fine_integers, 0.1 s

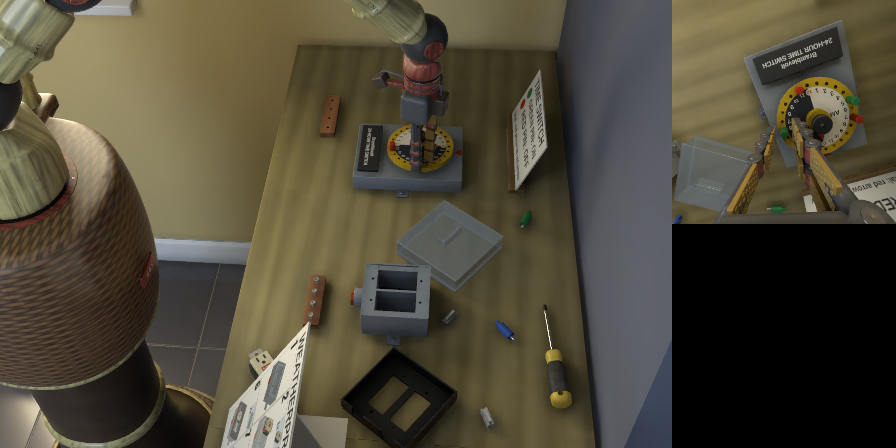R 638 362 937, 0 0 -100, 26 97 0, 26. Base. Camera 699 -813 2055, -13 66 -74, 99 14 -5
63771,36168,93741,-4152,-31130,23,2585,0,0,0

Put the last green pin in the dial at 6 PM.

63738,36204,95485,-4177,-31313,-183,2588,-3,-1,0
